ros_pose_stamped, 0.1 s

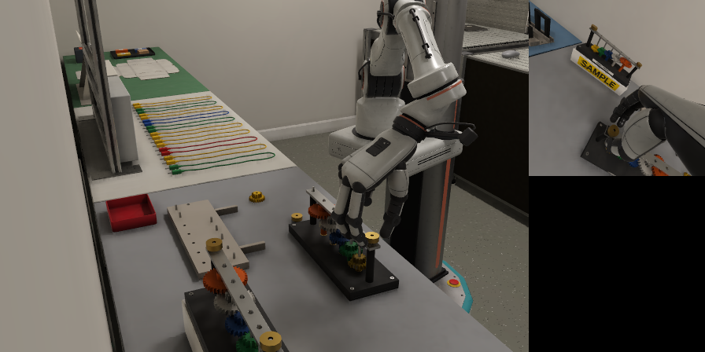R 652 483 930, 0 0 -100, 95 -31 0, 34, tips 21 38 177, 33 94 178, 9 94 178, -14 57 93, -30 55 85. Base. Camera 1369 1073 1452, -56 -72 -40, -78 63 -3
pose: {position: {x: 0.6522, y: 0.4827, z: 0.9296}, orientation: {x: -0.809, y: -0.588, z: 0.002, w: 0.001}}
gripper: {position: 0.0344}
thumb: {thumb_x: 0.0214, thumb_y: 0.0383, thumb_z: 0.1767}
index: {index_x: 0.0334, index_y: 0.0941, index_z: 0.1779}
middle: {middle_x: 0.0092, middle_y: 0.0940, middle_z: 0.1777}
ring: {ring_x: -0.0140, ring_y: 0.0570, ring_z: 0.0934}
little: {little_x: -0.0301, little_y: 0.0555, little_z: 0.0846}
base: {forward: 0.0000, left: 0.0000, turn_left: 0.000}

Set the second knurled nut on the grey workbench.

pose: {position: {x: 0.6521, y: 0.4836, z: 0.9293}, orientation: {x: -0.809, y: -0.588, z: 0.002, w: 0.001}}
gripper: {position: 0.0265}
thumb: {thumb_x: 0.0215, thumb_y: 0.0432, thumb_z: 0.1767}
index: {index_x: 0.0334, index_y: 0.0903, index_z: 0.1778}
middle: {middle_x: 0.0092, middle_y: 0.0892, middle_z: 0.1777}
ring: {ring_x: -0.0140, ring_y: 0.0569, ring_z: 0.0934}
little: {little_x: -0.0301, little_y: 0.0556, little_z: 0.0843}
base: {forward: -0.0001, left: -0.0001, turn_left: 0.000}
